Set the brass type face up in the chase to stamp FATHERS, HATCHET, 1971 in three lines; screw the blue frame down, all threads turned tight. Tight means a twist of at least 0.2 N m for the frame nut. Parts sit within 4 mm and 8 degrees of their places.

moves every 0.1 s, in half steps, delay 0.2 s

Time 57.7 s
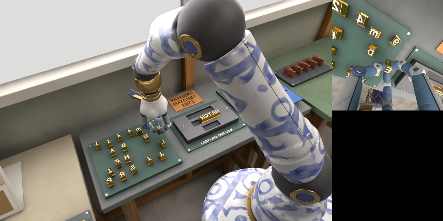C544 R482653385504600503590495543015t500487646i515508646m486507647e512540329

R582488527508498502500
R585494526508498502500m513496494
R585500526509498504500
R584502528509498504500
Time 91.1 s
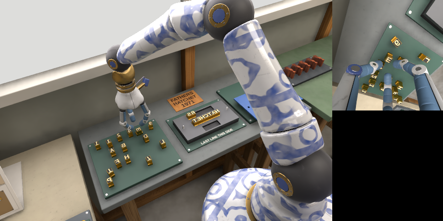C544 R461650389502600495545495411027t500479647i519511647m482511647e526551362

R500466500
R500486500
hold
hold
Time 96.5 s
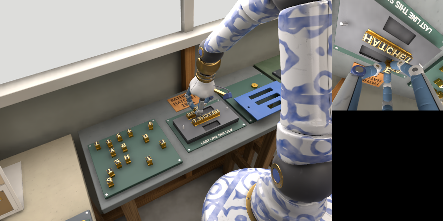C544 R517655407487599508412492453015t500487645i514508647m485508646e552535351

R500504500493500496500
R497506504487500493500t500505498i486496493
R495512505484498490500
R495512505484500490500
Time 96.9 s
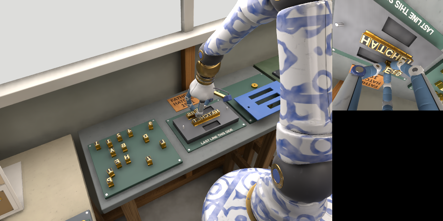C544 R517656407488599506412492453015t500487645i514508647m485508647e551536353

R495510503
R498504502496500499500
hold
hold
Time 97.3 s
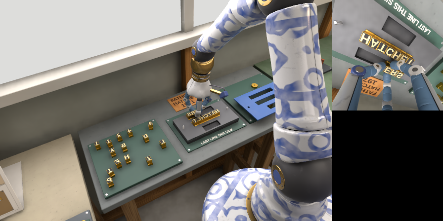C544 R517658408494600496411492454014t500487646i514507646m485507646e549540358

Rt500504498i490498496m511497495
Rt500501500i496499499m504499499
Rt500499500i501500500m499500500
Rt500499500i501501500m499501500
Rt500498500i501501500m499501500
R500502500t500498500i502502500m498502500
Rt500497500i503503500m497502500
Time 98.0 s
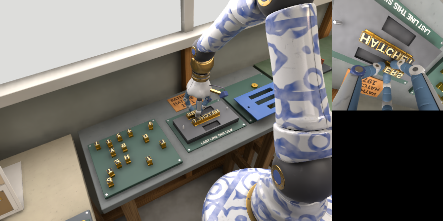C544 R517659407493600495412492454017t500485646i515507647m484507647e549540359

hold
Ri504504501m499501500
Ri504504501
R500498498i505504501m501500500
R500482498
R496468497i505503502
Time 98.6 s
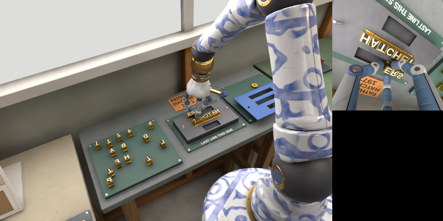C544 R517659408493600495412492454023t500482646i516508645m481509647e549540359

R479472483t500499500i502501501
R456484466500502498500t500498500i499499500m500501500
R435490450i498499500
R424494441500502500500
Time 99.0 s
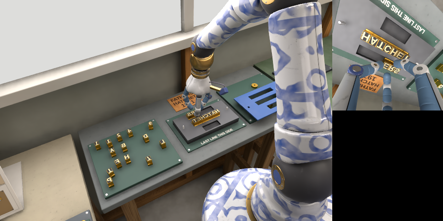C544 R516655407493600495412492454026t500482646i520512647m482509647e549538355

R421496439500504500500t500499501
R419500436
R421500439500502500500
R421498439502502500500
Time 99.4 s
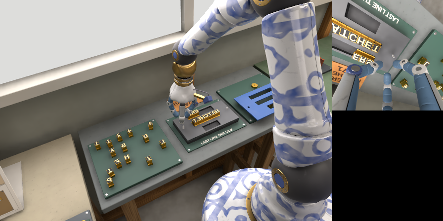C544 R500653394494600496411493456026t500480646i519511647m482510647e542536350

R421498439502504500500
R421500437500504500500
R419500438
R419500438500502500500
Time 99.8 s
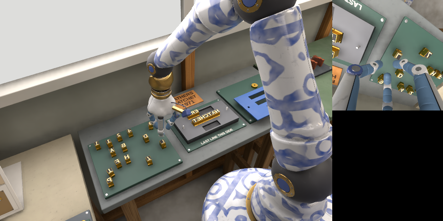C544 R483653381494600497410494458026t500479647i519511647m482510647e534536345

R421502437500504500500
R425506439
R438508452500502500500
R456510466
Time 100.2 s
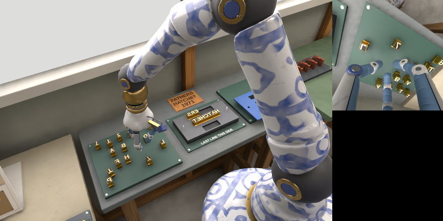C544 R466653368495600497408494460026t500479647i519511647m482510647e525538342

R479506483
R493502494
hold
hold
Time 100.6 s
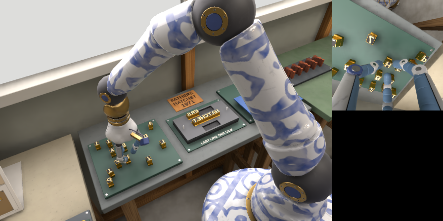C544 R456655360495600497408495461026t500479647i519511647m482510647e518540340

R500510502502500500500
R498520502
R498526502
R500524500
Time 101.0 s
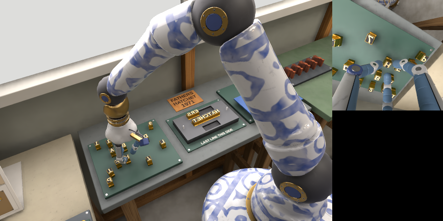C544 R456655360495600498408495461026t500479647i519511647m482510647e518541340

R500514500
hold
hold
hold
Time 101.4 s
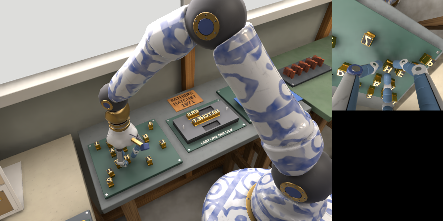C544 R456660360495600498408495461026t500479647i519511647m482510647e516543341

Rt500506500i495497500m505498500
hold
Rt500506500i495497500m505498500
Rt500506500i499500500m501500500
Rt500502498i496498498m503498498
Rt500505497i492496496m508496496
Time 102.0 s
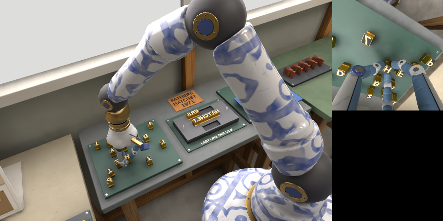C544 R456660360495600498408495461018t500485647i516509647m484509647e516543341

Rt500507495i487493493m512493493
Rt500508496i487493493m513493494
R500484500m512494494
R500460500
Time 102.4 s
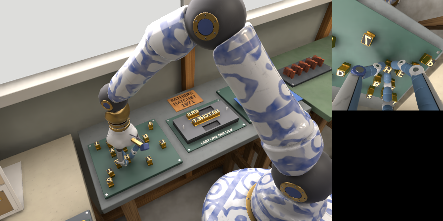C544 R456660360495600498408495461016t500486646i515508647m485508646e516543341

R514450509
R535458526502500502500
R558472545504498503500
R576484557504498501500
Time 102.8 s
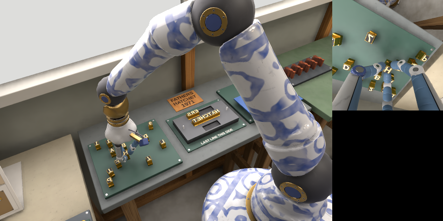C544 R456654361495600498408495461015t500487646i515508646m485508646e519540340

R585492561504498501500
R589496563506498501500
R587498563506498501500
R587500563504498501500
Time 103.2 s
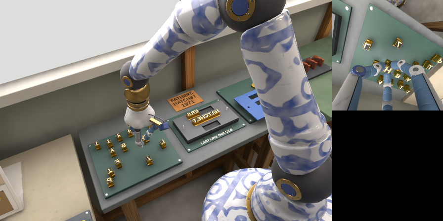C544 R471650372493600501409494459015t500487646i515508646m485508646e530535340

R587500565504498501500
R587500565506498501500
R589500563506498501500i487495494m513495494
R587498563506498501500
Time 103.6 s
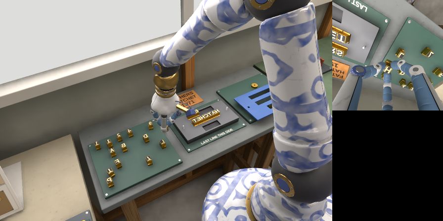C544 R490650386491600504410494458015t500487646i515508646m485508646e539532342

R587500565506498501500
R587502563506498501500
R576504555506498501500
R558504543
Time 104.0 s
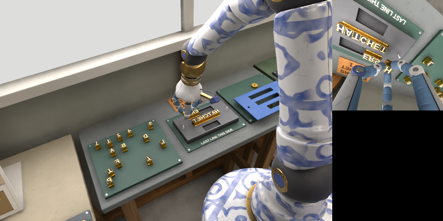C544 R506650398490599508410494456015t500487646i515508647m486508646e547532344

R534504525
R514502511
hold
hold
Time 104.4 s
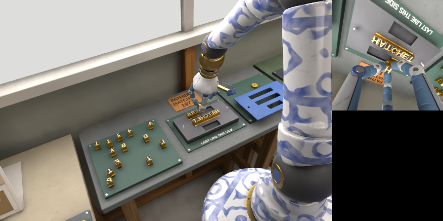C544 R521651409489599510411495455015t500487646i515508647m486508646e552533348

hold
hold
R498512500500498502500
R498524500497498504500
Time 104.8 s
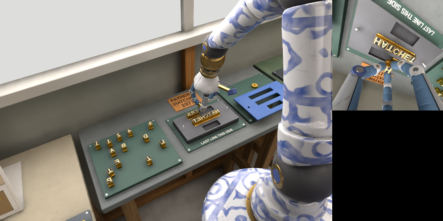C544 R521651409489599510411495455015t500487646i515508647m486508646e552533348

R498526500
R498520500498500502500
R499512496
R501506496
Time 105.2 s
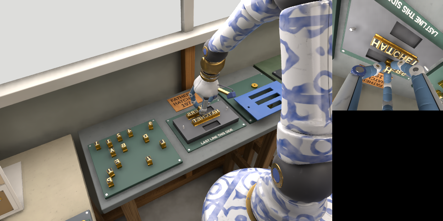C544 R521655409488599509411493454015t500487646i515508647m486508646e553535351

R500504500495500497500i486495494m513496494
R499506504487500493500
R497510505483500492500
R495514505483500492500
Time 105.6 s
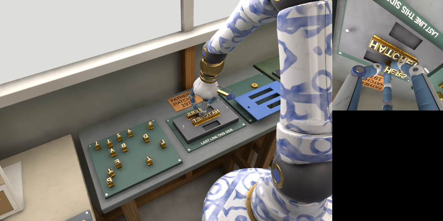C544 R521657409489599506411493455015t500487646i514508647m485508646e552536353

R495510503489500494500t500506497i487495493
hold
hold
Rt500504499i490497496m510497496
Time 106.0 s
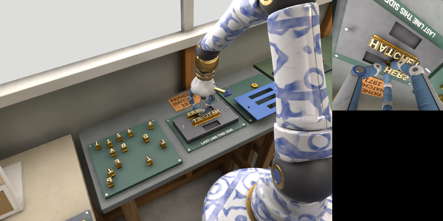C544 R521658409493600496411492456015t500487646i514508647m486508646e550540358

Rt500501500i496499499m503499499
Rt500499500i501500500m499500500
Ri501501500m499501500
Rt500498500i501501500m499501500
Rt500498500i502502500m498502500
Rt500497500i503503500m497502500
Ri504503500
Ri504503501m500501500
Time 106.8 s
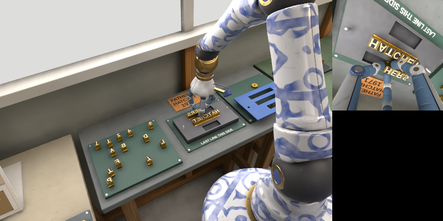C544 R520659409494600496411493455019t500484646i516508646m483509646e550540359

Ri504503501m501500500
R500498500i504503502
R500484498i505503502
R497470495500504500500
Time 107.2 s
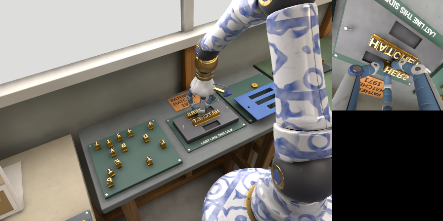C544 R520659410494600496411493455023t500482646i517509646m482510646e550540359

R479472481500524500500t500498500i501501500
R458482467500546500500i498499499
R439492450500568500500t500498500
R427494440498582500500t500498500
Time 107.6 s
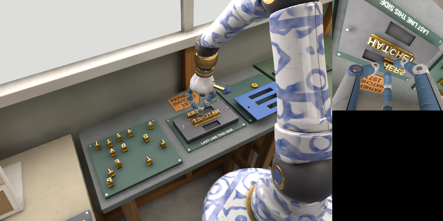C544 R519654408493600497408492462026t500482646i521511647m482510646e549538355

R421496437498588500500
R422498435498590500500i499500500m499501500
R422500435498590500500
R421500437500590500500
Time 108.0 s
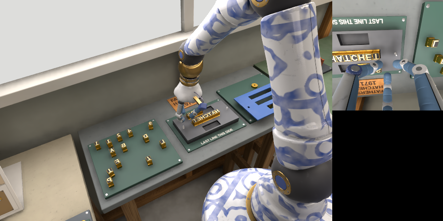C544 R504653396492600500402492516026t500479646i519511646m482510646e540534346

R421500437500590500500
R419500436498590500500
R419500436498590502500
R420500434498590500500
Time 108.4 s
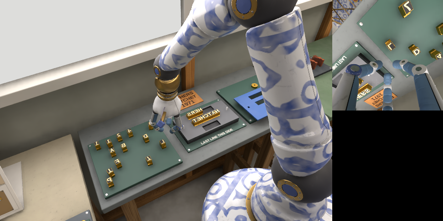C544 R489653384494600504426493567027t500479646i518511646m481511646e530533337

R420498434500590500500
R419500436500588500500
R419500436498590500500
R419500436498590500500
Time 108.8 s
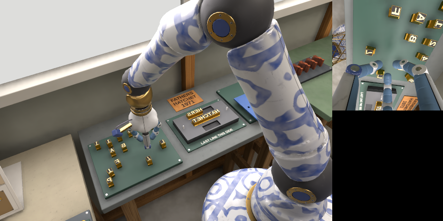C544 R472653371497600506482494598027t500479646i518511646m481511646e519536328

R421502439500588500500
R423506439500586500500
R439508450500570500500
R458508467500548500500
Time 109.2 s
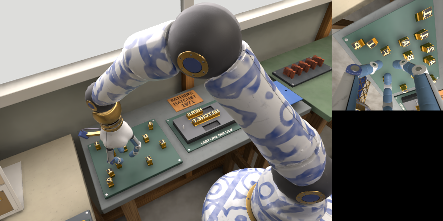C544 R453653355502600505553494585027t500479646i518511646m481511646e507541318

R479506483500524502500
R493502494500508502500
hold
hold
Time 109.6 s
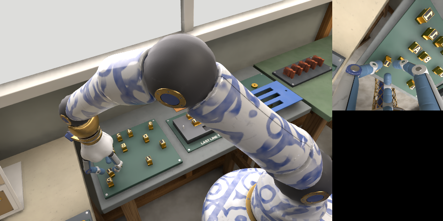C544 R443655347504600504580494560027t500479646i518511646m481511646e500547312

R502510502
R502520502498498500500
R500524502
R500524500
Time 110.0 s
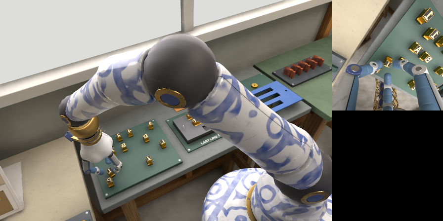C544 R443655347504600504580495559027t500479646i518511646m481511646e500547312

hold
R502504500
hold
R500500500
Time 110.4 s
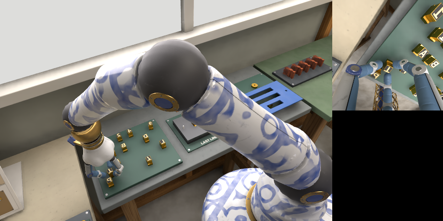C544 R443660347504600503580495560027t500479646i518511646m481511646e498549313

Rt500502500i498499500m502499500
Rt500504500i496498500m504498500
Ri496498500
Rt500504500i496498500m504498500
Rt500504501i501500500m500500499
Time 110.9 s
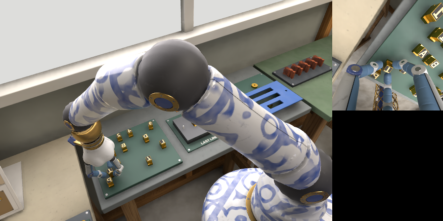C544 R443660347504600503580495560023t500481646i517510646m483510646e498549313

Rt500504501i501500500m500501500
Rt500502500
Rt500502498i494497498m506497498
Rt500505497i490494496m510494496
